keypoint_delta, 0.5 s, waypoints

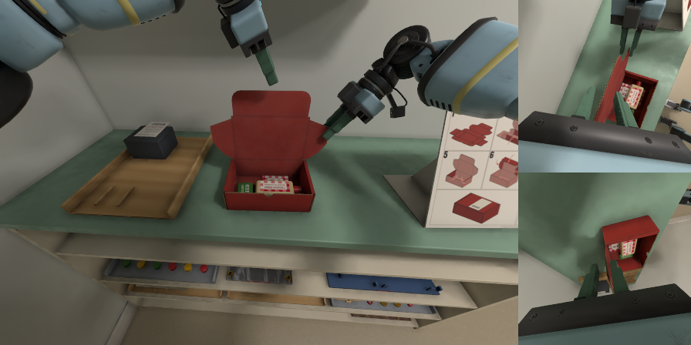R 176 222 423, -57 82 1, -3 -1 -100, 22. L 22 80 414, 40 85 35, 12 33 -94, 34. Base. Camera 380, 0 65 76, 100 0 0

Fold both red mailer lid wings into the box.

R500500500500500488500500513 L501536534498495513501503490 B500500500
